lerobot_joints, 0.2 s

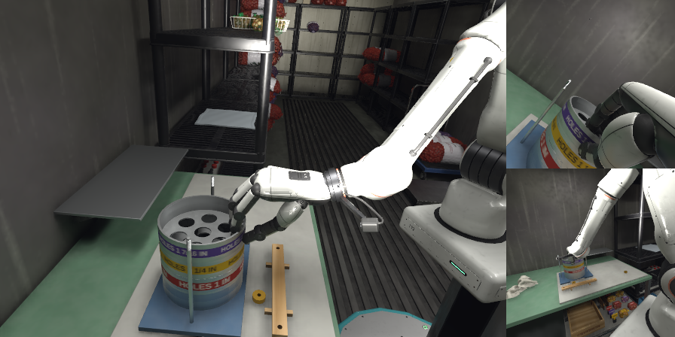R joints -13 13 129 -140 44 135, 693 32 181, 48 -18 -86, 82 -24 51, 1, tips 22 56 176, 30 81 178, 6 76 177, -17 81 172, -38 88 155. Torso joints 556. Base. Camera 817 531 571, -23 -87 -43, -97 23 6
{"j1.pos": -12.9, "j2.pos": 12.6, "j3.pos": 128.7, "j4.pos": -140.3, "j5.pos": 44.1, "j6.pos": 135.2, "grip.pos": 1, "thumb_x.pos": 22.1, "thumb_y.pos": 55.8, "thumb_z.pos": 176.0, "index_x.pos": 29.8, "index_y.pos": 81.0, "index_z.pos": 177.8, "middle_x.pos": 6.4, "middle_y.pos": 75.7, "middle_z.pos": 177.0, "ring_x.pos": -17.5, "ring_y.pos": 80.6, "ring_z.pos": 172.4, "little_x.pos": -38.3, "little_y.pos": 87.6, "little_z.pos": 154.9, "t1.pos": 556.5, "forward.pos": 0.0, "left.pos": 0.0, "turn_left.pos": 0.0}

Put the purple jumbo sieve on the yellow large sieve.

{"j1.pos": -13.0, "j2.pos": 12.8, "j3.pos": 128.9, "j4.pos": -141.0, "j5.pos": 44.9, "j6.pos": 135.5, "grip.pos": 2, "thumb_x.pos": 22.0, "thumb_y.pos": 55.2, "thumb_z.pos": 176.0, "index_x.pos": 29.7, "index_y.pos": 81.6, "index_z.pos": 177.8, "middle_x.pos": 6.4, "middle_y.pos": 76.4, "middle_z.pos": 177.0, "ring_x.pos": -17.3, "ring_y.pos": 81.4, "ring_z.pos": 172.2, "little_x.pos": -38.3, "little_y.pos": 88.6, "little_z.pos": 154.9, "t1.pos": 556.4, "forward.pos": -0.2, "left.pos": -0.1, "turn_left.pos": 0.0}
